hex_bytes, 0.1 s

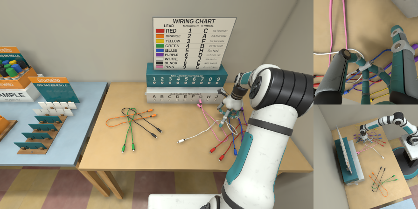R 423 668 577, 0 100 0, 94 0 -33, 12, tips 0 -14 132, 93 -30 144, 8 11 132, -8 11 132, -99 -32 141. Base. Head 0 45. Camera 1557, 0 71 71, 100 0 0

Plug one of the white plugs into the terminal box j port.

80C7FE7FA800800800FFF800800800800800800800800800800800800800800800800800800800800
